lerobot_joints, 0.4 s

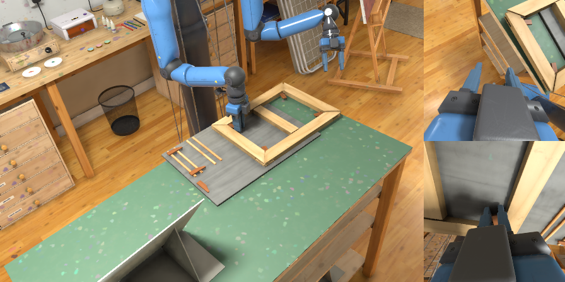R joints -17 -5 112 0 -107 -8, 385 -124 33, 0 0 -100, 43 -90 0, 18. L joints 44 -5 115 38 -99 -70, 419 355 95, 50 -35 -79, -58 -82 0, 55. Torso joints 722. Base. Camera 1387 -829 1028, -66 38 -65, 58 81 -11
{"right_j1.pos": -16.7, "right_j2.pos": -5.2, "right_j3.pos": 111.7, "right_j4.pos": 0.1, "right_j5.pos": -106.5, "right_j6.pos": -8.5, "right_grip.pos": 19, "left_j1.pos": 43.9, "left_j2.pos": -5.4, "left_j3.pos": 114.7, "left_j4.pos": 37.6, "left_j5.pos": -98.7, "left_j6.pos": -69.8, "left_grip.pos": 58, "t1.pos": 721.7, "forward.pos": 0.0, "left.pos": 0.0, "turn_left.pos": 0.0}

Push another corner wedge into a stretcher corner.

{"right_j1.pos": -16.8, "right_j2.pos": -5.8, "right_j3.pos": 112.3, "right_j4.pos": 0.1, "right_j5.pos": -106.5, "right_j6.pos": -8.4, "right_grip.pos": 18, "left_j1.pos": 43.9, "left_j2.pos": -5.4, "left_j3.pos": 114.7, "left_j4.pos": 37.6, "left_j5.pos": -98.7, "left_j6.pos": -69.8, "left_grip.pos": 58, "t1.pos": 721.7, "forward.pos": 0.0, "left.pos": 0.0, "turn_left.pos": 0.0}
